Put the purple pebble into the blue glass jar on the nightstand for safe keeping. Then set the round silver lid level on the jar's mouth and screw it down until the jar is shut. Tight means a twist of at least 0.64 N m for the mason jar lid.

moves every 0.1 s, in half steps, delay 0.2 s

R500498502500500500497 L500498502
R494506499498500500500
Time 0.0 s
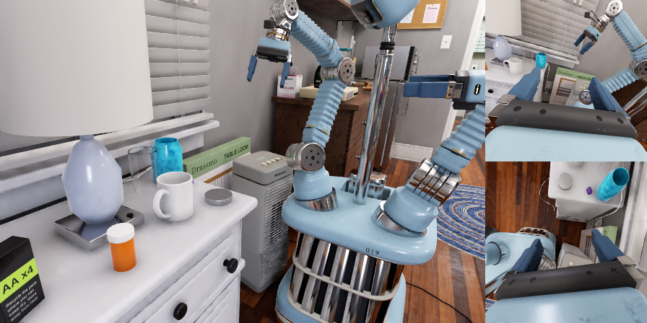C520 R517519481476590464405486527094e590510533 L589512411417507555555491583094e681507446

R481518492496502502492
R462536484492504503500
R447554478490506503491
R434568472487506506500
R426576467485506508490
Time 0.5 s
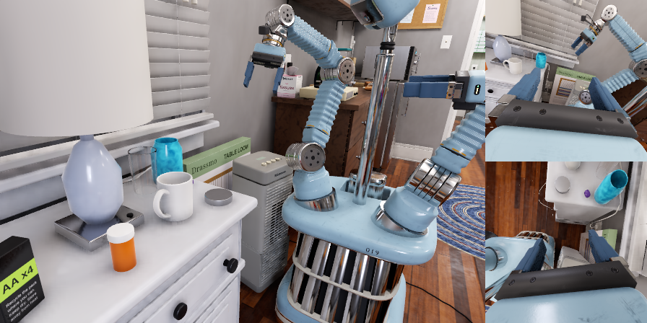C520 R512524478475588461405486529076e590510533 L589512411417507555555491583094e681507446

R420582467483506508500
R420582467483508506491
R420582467483508506500
R422580467485506506492
R423580465485506508500
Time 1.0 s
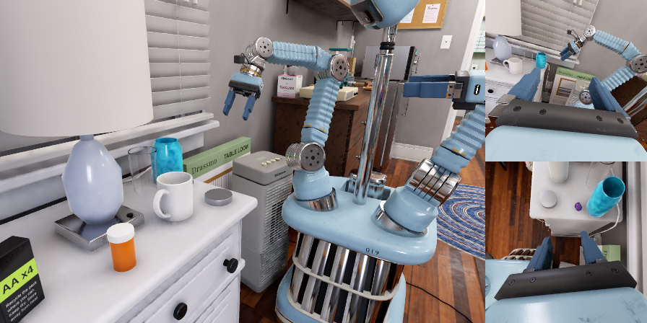C520 R492545469468581451408486537055e583508533 L589512411417507555555491583094e681507446

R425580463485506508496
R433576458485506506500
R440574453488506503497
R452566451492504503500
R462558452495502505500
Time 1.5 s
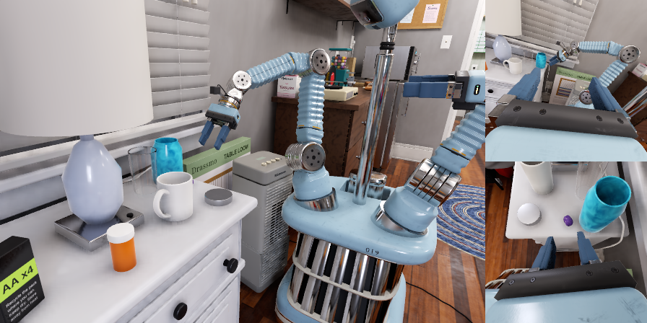C520 R474566459462573443411487543040e565504532 L589512411417507555555491583094e681507446

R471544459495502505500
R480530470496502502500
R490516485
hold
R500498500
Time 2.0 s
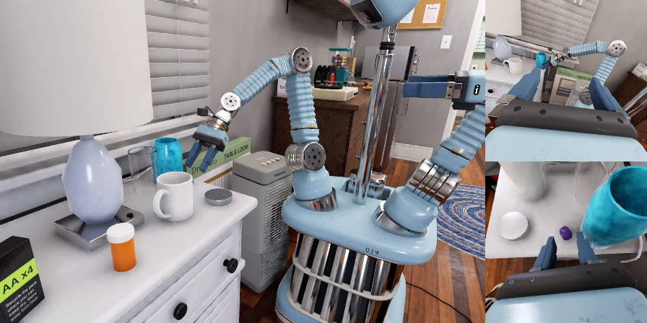C520 R465579449460570441412487545040e548504527 L589512411417507555555491583094e681507446

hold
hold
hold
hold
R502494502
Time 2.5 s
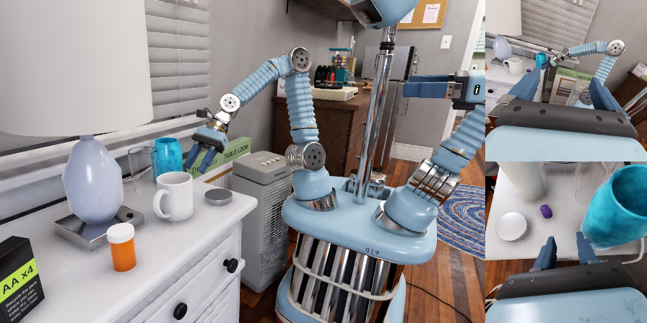C520 R465579449460570441412487545040e547504526 L589512411417507555555491583094e681507446

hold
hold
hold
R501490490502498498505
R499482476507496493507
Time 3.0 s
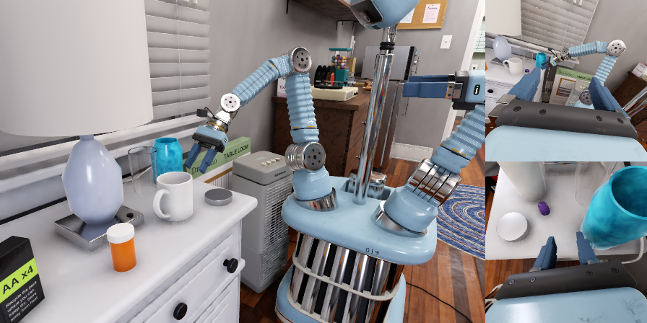C520 R465579449460570441412487545040e547504527 L589512411417507555555491583094e681507446

R498484448514492486500
R497490422522490479500
R497496408527488475500
R498498412525488475500
R498502434518490482500
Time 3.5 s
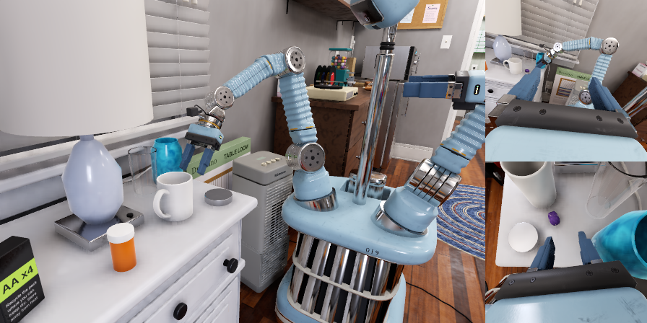C520 R465577436472581448408493538047e540504519 L589512411417507555555491583094e681507446

R499506460511494489500
R500504482 L502496502
R501500494
hold
hold
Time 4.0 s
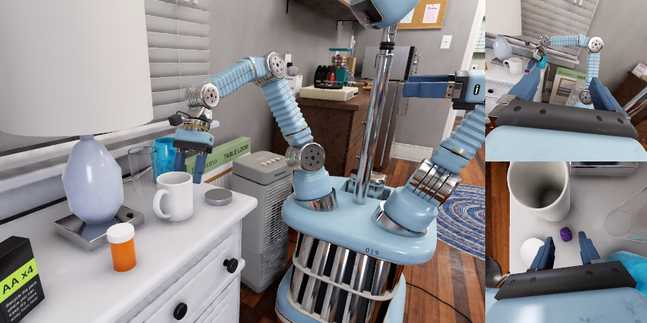C520 R464578423486589457405500532047e521509510 L589512411417507555555491583094e681507446

hold
R500504498500498500500
R499510494500496502500
R497522490500496502500
R496528486500496502500
R496528486500496502500
R499524488
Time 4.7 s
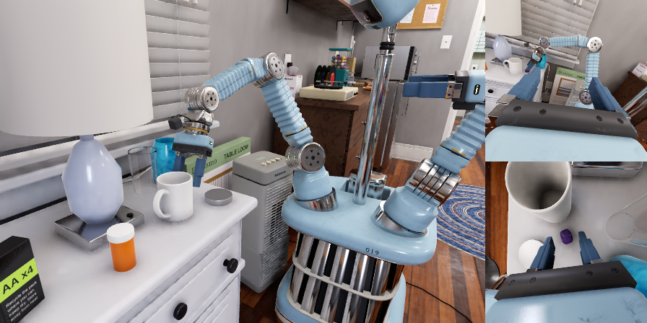C520 R464581422486589457405499530047e520510509 L589512411417507555555491583094e681507446

R497516492
R499512494
hold
hold
hold
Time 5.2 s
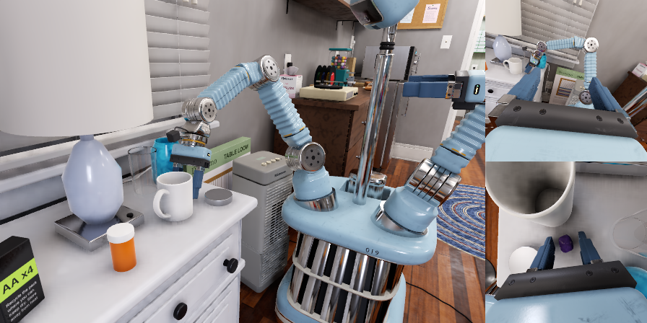C520 R463587419486589457404498528047e516512506 L589512411417507555555491583094e681507446

R500496500500500500460
R500496500500500500460
R502496502500500500462
hold
hold
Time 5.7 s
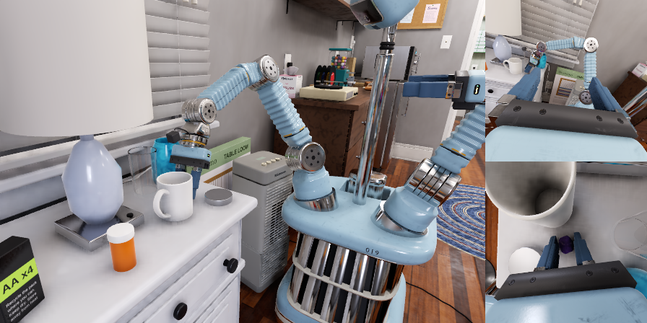C520 R463588419486589457404498528026e516512506 L589512411417507555555491583094e681507446

R500498500
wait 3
R503484506
R506468513
R509442525
R510422535502498502500
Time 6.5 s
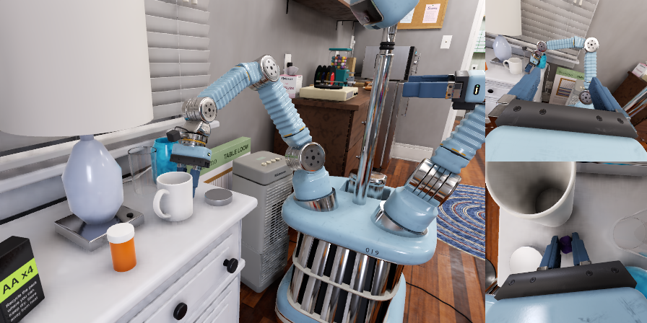C520 R463586419486589457404498528025e516512507 L589512411417507555555491583094e681507446

R501404544507484505500
R490400548511468511500
R471410548518448518500
R459420547525434521500
R453436546529428521500
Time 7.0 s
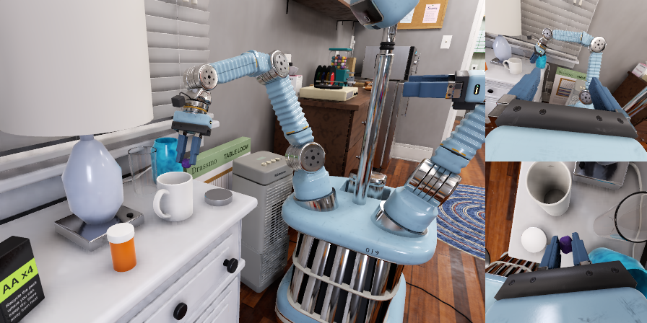C520 R463565429487591460401491513025e525508511 L589512411417507555555491583094e681507446

R451448548530426519500
R454462554532426514500
R459472559535426508500
R467484560536432502500
R471490558536438498500
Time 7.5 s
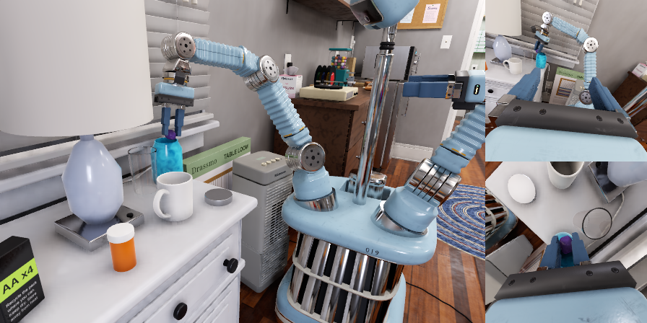C520 R451551442493597477417482448025e516512506 L589512411417507555555491583094e681507446

R479496545528456497500
R487496530520470496500
R494498517
R499498506504494500500
hold
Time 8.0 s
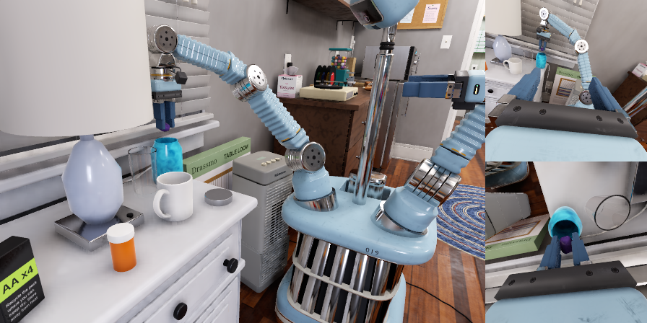C520 R445549453500600499446499416025e505520498 L589512411417507555555491583094e681507446

hold
hold
R502504502
R502512502
R502522502
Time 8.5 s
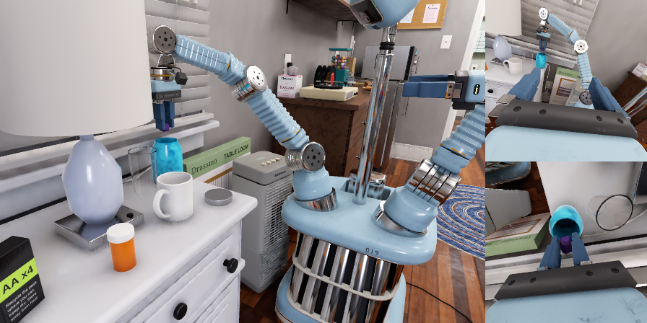C520 R445549453500600500447500415025e505520497 L589512411417507555555491583094e681507446

R500528500
R500536500
R502538500
R502536502
R502530502
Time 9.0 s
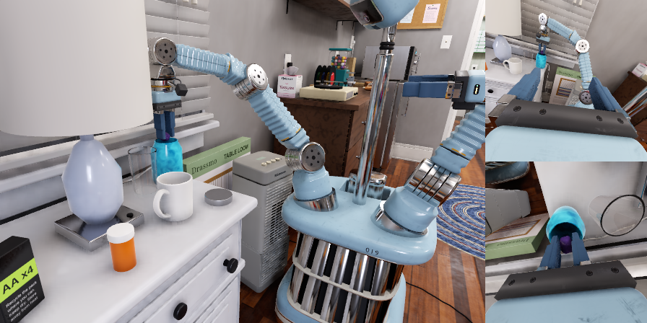C520 R445558453500600500447500415025e506519500 L589512411417507555555491583094e681507446

R502522502
R502512500500500500510
R502504500500500500506
hold
R500498502500500500497
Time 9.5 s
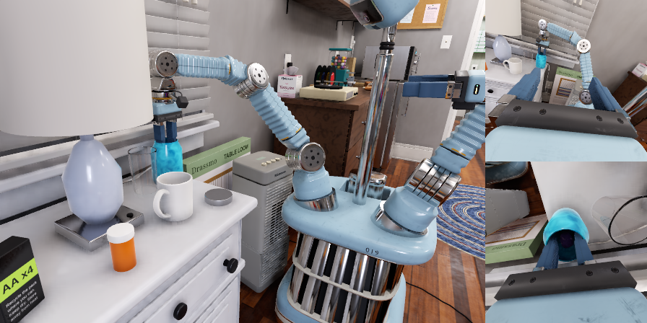C520 R445564453500600500447500415035e507518502 L589512411417507555555491583094e681507446

hold
hold
hold
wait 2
R502486500500500500503 L485496512498496498500
R502474500 L465494524495490495500
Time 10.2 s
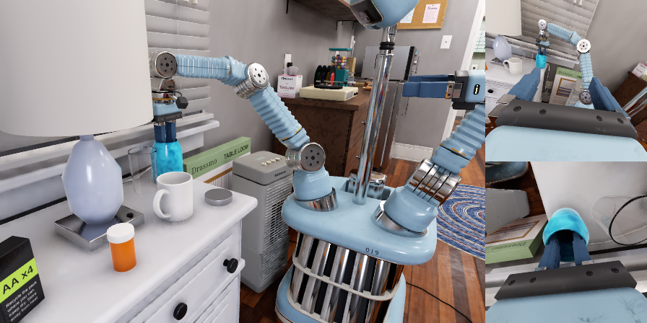C520 R445565453500600500447500415028e507518502 L589512411417507555555491583094e681507446

R502456500 L435488544493480491500
R508444497500494500513 L410486559492470487500
R530446480500470500500 L392486571492464487500
R552462462500442502516 L388492572493462491500
R570480445500422502500 L384506574491458495500
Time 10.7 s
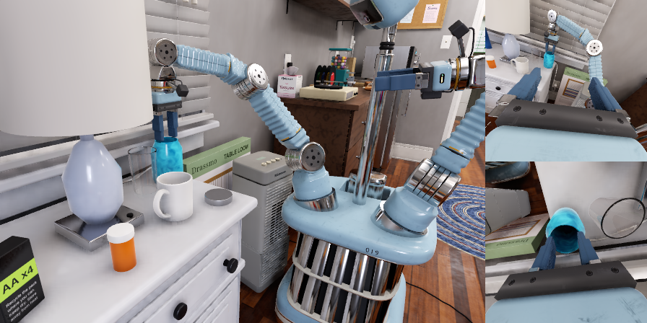C520 R446555453500600500450500413044e506519500 L573510421410516541540492591094e683508451

R577494440500414500514e516488502 L384524574492458497500
R577508440500414500500 L392544571494460501500
R576520441500414500511 L397560567495462505500
R577532438500412498500 L405574562495464507500
R576542441500414498509 L410580559495468509500
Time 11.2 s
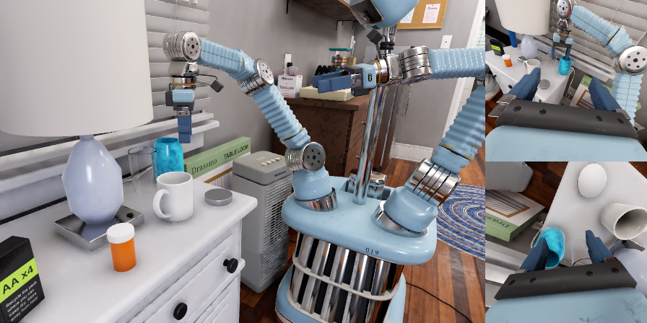C520 R464554438499600500519500402080e511515500 L543517439403521507507497600094e679507453

R577552440500412498500 L414580559495470511500e338490360
R572558445500416500500 L422572558497472512500
R552564462500430500500 L441558549497480510500
R530566480498448500500 L462538533497488508500
R513550494498468498500 L484516516498494504500
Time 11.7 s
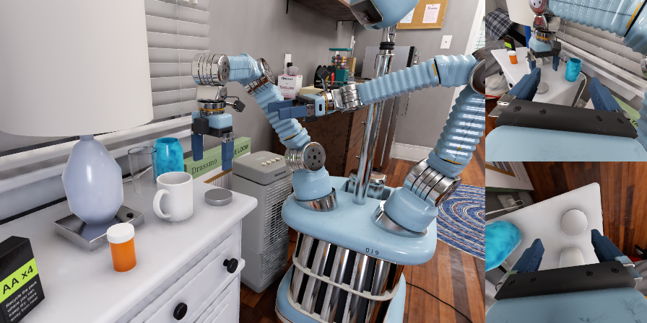C520 R483568423500600501582501443092e512515498 L520537453403514480480500598094e647503427

R506532499500482498500e486510504
R502512500 L502498500
hold
hold
hold
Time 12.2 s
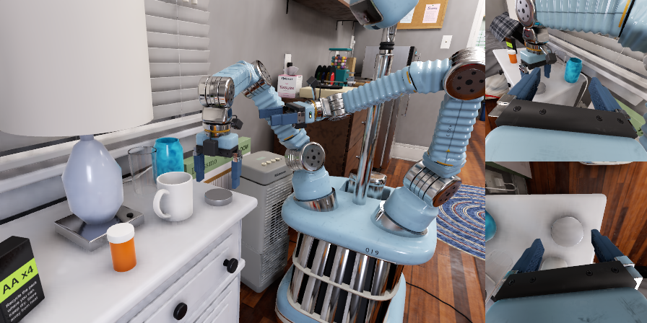C520 R485578422501600500593500462092e510517498 L516540456404511476476500597094e632505424

hold
hold
L504496500
L504494500
hold
hold
R502498500
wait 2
R504504500
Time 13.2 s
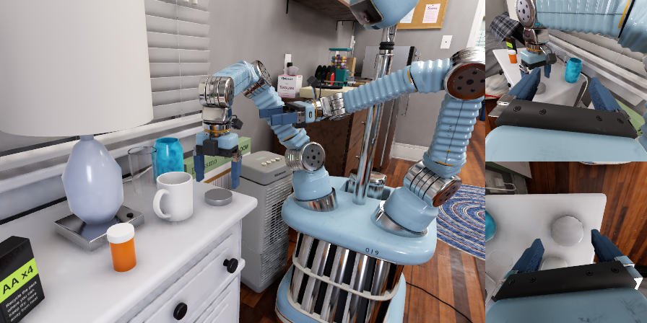C520 R485578422501600500593500462092e509517498 L517540456404511476476500597094e632505424

R504512500
R502524502
R502532502
R502536500
R502532500
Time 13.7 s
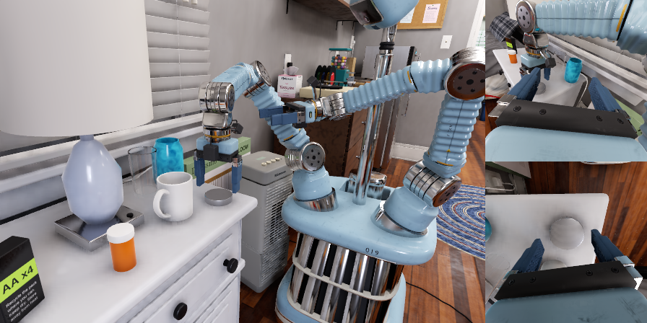C520 R485582422500600500593500462092e509517497 L517540456404511476476500597094e632505424

R502522502
R502514502
hold
hold
R502496500
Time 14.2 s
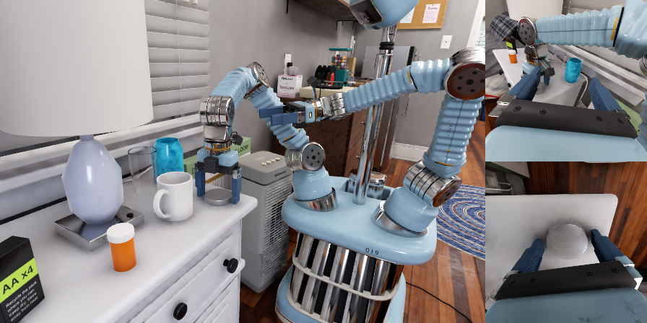C520 R485589422501600500593500462092e508518497 L517540456404511476476500597094e632505424

R502496500498500502460
R502496500498500502460
R502496500500500500460
R502496500500500500460
R502496502500500500490
R502496502500500500490
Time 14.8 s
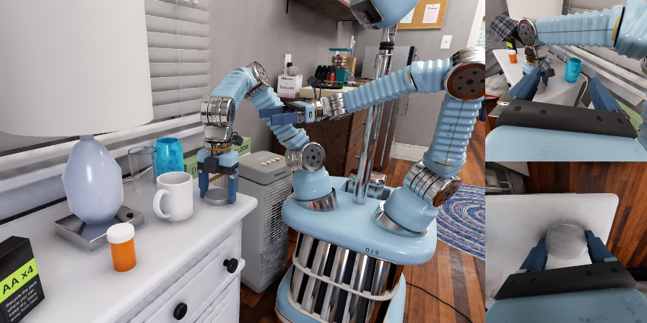C520 R485589422500600500593500462072e508518497 L517540456404511476476500597094e632505424

R502498502500500500490
R502498500
hold
hold
hold
hold
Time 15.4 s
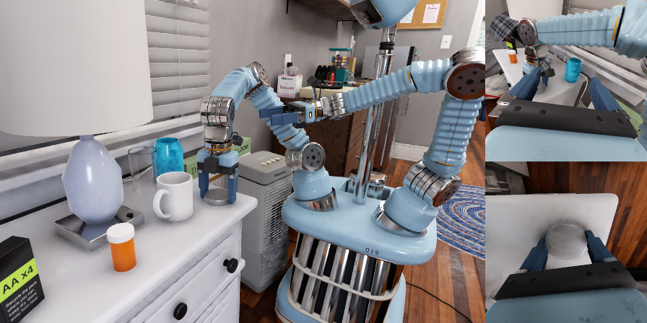C520 R485589422500600500592500462072e508518498 L517540456404511476476500597094e632505424

R500480504500496500500
R501462510500490500500
R500432516500484500500
R499410522500478500500
R497394529502472500500
R496388533502464502500 L500498502
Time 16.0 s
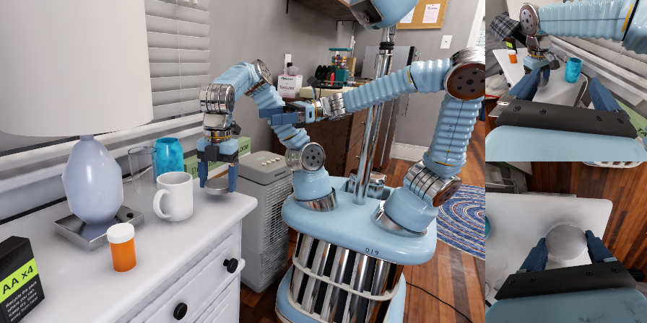C520 R485580424500600499595500470072e510516499 L517540456404511476476500597094e632505424

R489396540500448502500 L488508503
R480414549500432500500e508494519 L472520505
R470442552502424500500 L447538510
R466466552502420500500 L425554513500500502500
R462482549502418500500 L409566517
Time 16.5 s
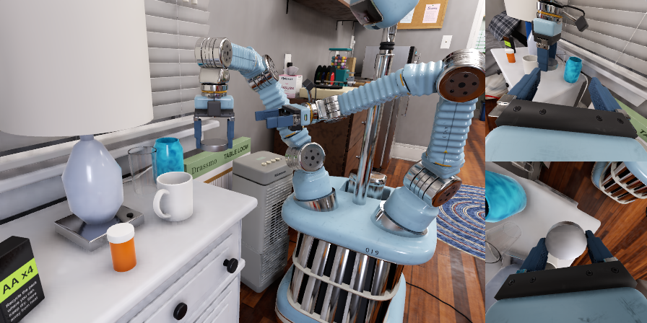C520 R481555434500600499599500515072e516512504 L512543457404511476476500597094e627507423

R459488545500416502500 L401572518
R454492538500416502500 L399572516
R451494532500416502500 L401566512
R445498527500416500500 L402554504
R440500521500418500500e453532497 L403542495
